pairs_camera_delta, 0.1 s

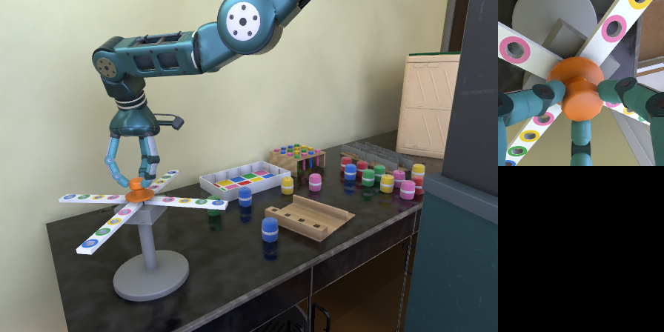R -236 28 678, 2 100 7, -7 7 -100, 32, tips 0 -24 153, 21 12 153, -20 12 153. Base. Camera 475, -4 -95 -32

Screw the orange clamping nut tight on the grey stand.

position x=+0 y=+1 z=-2 rotation rx=+0.5 ry=+23.8 rz=+7.7 grip=-15 thumb thumb_x=+0 thumb_y=+15 thumb_z=-6 index index_x=-17 index_y=-10 index_z=-8 middle middle_x=+15 middle_y=-9 middle_z=-7 | base forward=+0 left=+0 turn_left=+0.0
